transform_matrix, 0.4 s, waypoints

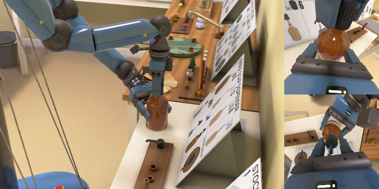R 549 -26 155, 0 0 -100, 10 99 0, 47. L 552 -30 62, 62 -71 -34, -75 -66 0, 80. Base. Camera 627 -1214 831, -10 86 -51, 99 12 1
right matrix: -0.995 0.100 0.003 0.549 0.100 0.995 -0.003 -0.026 -0.003 -0.002 -1.000 0.155; gripper: 0.047
left matrix: 0.224 -0.753 0.619 0.552 -0.256 -0.658 -0.708 -0.030 0.940 0.000 -0.340 0.062; gripper: 0.080
base: 0.000 0.000 0.000

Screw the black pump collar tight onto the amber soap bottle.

right matrix: -0.717 -0.698 0.002 0.548 -0.698 0.717 0.001 -0.026 -0.002 -0.001 -1.000 0.155
left matrix: 0.224 -0.753 0.619 0.553 -0.256 -0.659 -0.708 -0.030 0.940 0.000 -0.341 0.062; gripper: 0.070
